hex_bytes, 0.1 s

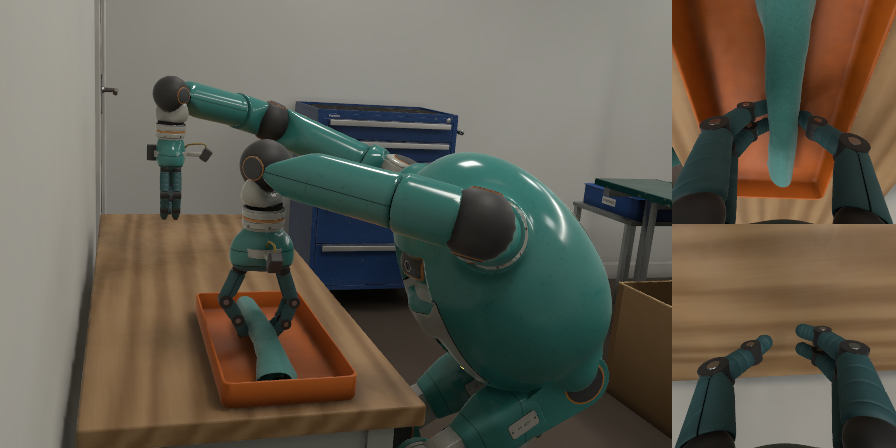R -321 329 1478, 0 100 1, 25 1 -97, 25, tips 0 -22 145, 12 21 147, -12 20 147. L -87 387 1004, 0 100 1, -96 0 -28, 26, tips 0 23 146, 12 -21 147, -12 -20 148. Base. Camera 422, 1 22 97, 100 -7 0

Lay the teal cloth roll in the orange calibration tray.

800800800800800800CD18008008008008008008008008007FF7E1820800800800E8E800800800800800800800800800800800800
